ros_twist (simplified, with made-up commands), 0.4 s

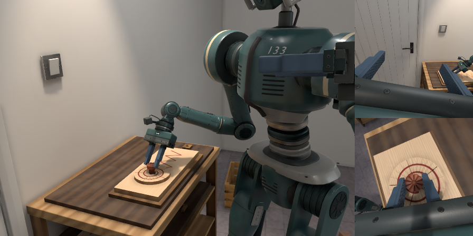R 316 -312 98, 55 26 -79, 43 -90 1, 32. L 388 306 519, 55 -84 -7, -83 -52 -21, 110. Base. Camera 728 614 591, -47 -83 -31, -86 50 -3

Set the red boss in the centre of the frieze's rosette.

right_twist: {linear: {x: 0.000, y: 0.000, z: -0.019}, angular: {x: 0.00, y: 0.00, z: 0.00}}
right_gripper: {position: 0.018}
left_twist: {linear: {x: 0.000, y: 0.000, z: 0.000}, angular: {x: 0.00, y: 0.00, z: 0.00}}
left_gripper: {position: 0.110}
cmd_vel: {linear: {x: 0.000, y: 0.000}, angular: {z: 0.000}}
